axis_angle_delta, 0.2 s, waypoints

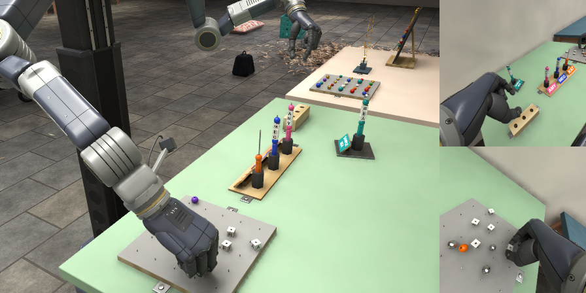R 553 -408 16, -2 14 -99, 100 10 0, 4, tips 15 32 124, 16 58 126, 7 43 74, -10 40 66, -21 39 59. L 451 301 205, 1 -41 -91, -93 33 -15, 18, tips 15 -23 124, 15 -71 126, 6 -43 74, -10 -40 66, -21 -39 59. Base. Camera 824 -792 487, -45 76 -47, 86 51 0

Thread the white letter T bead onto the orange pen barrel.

right position: 0.0 0.0 0.0; gripper: 0.0; thumb: 0.0 0.2 -0.1; index: 0.0 -0.2 -0.1; middle: 0.0 0.0 -0.1; ring: 0.0 0.0 -0.2; little: 0.1 0.0 -0.2
left position: 0.0 0.0 0.0; gripper: 1.8; thumb: 0.0 0.0 0.0; index: 0.0 0.1 -0.1; middle: 0.0 0.0 0.0; ring: 0.0 0.0 0.0; little: 0.0 0.0 0.0
base: 0.0 0.0 0.0
